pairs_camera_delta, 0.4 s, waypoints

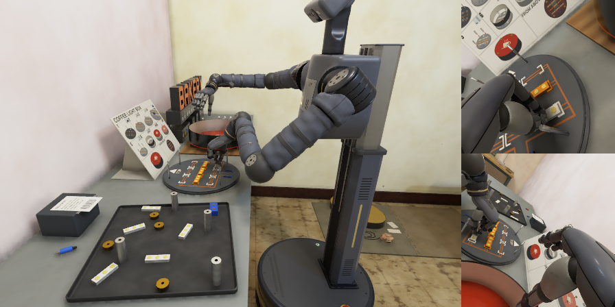R -128 -213 1327, -15 99 -5, -30 -9 -95, 96, tips 15 -12 123, 21 106 124, 4 106 125, -13 107 122, -28 104 102. L -59 35 1163, -2 93 38, 99 6 -10, 0, tips 15 -39 125, 17 -50 125, 7 -44 74, -10 -40 66, -21 -39 60. Base. Camera 504, 0 -93 -37

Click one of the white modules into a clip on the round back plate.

R: position x=+0 y=+0 z=+0 thumb thumb_x=+0 thumb_y=+0 thumb_z=+0 index index_x=+0 index_y=+0 index_z=+0 middle middle_x=+0 middle_y=+0 middle_z=+0 ring ring_x=+0 ring_y=+0 ring_z=+0 little little_x=+0 little_y=+0 little_z=+0 | L: position x=+1 y=+16 z=+6 rotation rx=-0.1 ry=+0.4 rz=+0.0 thumb thumb_x=+1 thumb_y=-14 thumb_z=-5 index index_x=+2 index_y=+14 index_z=-6 middle middle_x=+0 middle_y=+0 middle_z=-4 ring ring_x=+0 ring_y=+0 ring_z=-4 little little_x=+0 little_y=+0 little_z=-4 | base forward=+0 left=+0 turn_left=+0.0
